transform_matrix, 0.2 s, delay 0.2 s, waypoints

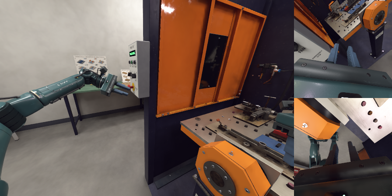R 434 -265 180, -18 -3 -98, 17 -99 0, 29. L 556 333 272, 44 -81 -40, -76 -10 -64, 26. Base. Head 22 20. Camera 116 35 422, 87 35 -34, 37 -93 0
right matrix: 0.969 0.171 -0.176 0.434 0.169 -0.985 -0.026 -0.265 -0.177 -0.005 -0.984 0.180; gripper: 0.029
left matrix: -0.480 -0.760 0.438 0.556 -0.582 -0.098 -0.807 0.333 0.656 -0.642 -0.396 0.272; gripper: 0.026
base: 0.000 0.000 0.000
head: 0.382 0.350

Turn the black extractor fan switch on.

right matrix: 0.969 0.171 -0.176 0.434 0.169 -0.985 -0.026 -0.265 -0.177 -0.005 -0.984 0.181
left matrix: 0.165 -0.789 0.592 0.589 -0.096 -0.610 -0.786 0.376 0.982 0.073 -0.176 0.308
head: 0.381 0.353
